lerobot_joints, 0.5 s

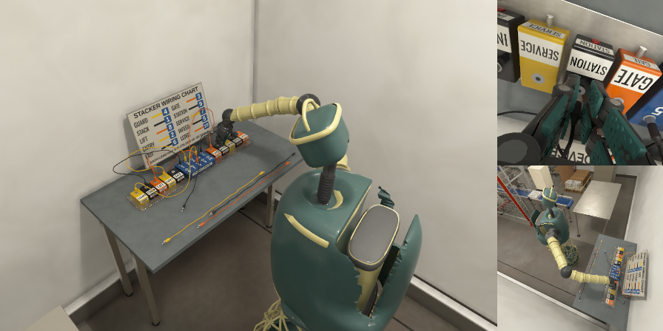R joints 106 53 47 71 -81 -45 26, 926 -588 933, 37 -7 -93, 15 99 -1, 14. Torso joints 724. Base. Camera -202 829 2212, 42 -65 -63, -83 -55 1
{"j1.pos": 105.6, "j2.pos": 52.8, "j3.pos": 47.2, "j4.pos": 71.5, "j5.pos": -81.0, "j6.pos": -44.9, "j7.pos": 25.5, "grip.pos": 12, "t1.pos": 723.7, "forward.pos": 0.0, "left.pos": 0.0, "turn_left.pos": 0.0}

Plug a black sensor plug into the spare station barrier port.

{"j1.pos": 103.3, "j2.pos": 51.2, "j3.pos": 49.7, "j4.pos": 67.3, "j5.pos": -76.7, "j6.pos": -50.8, "j7.pos": 21.1, "grip.pos": 6, "t1.pos": 724.4, "forward.pos": 0.0, "left.pos": 0.0, "turn_left.pos": 0.0}
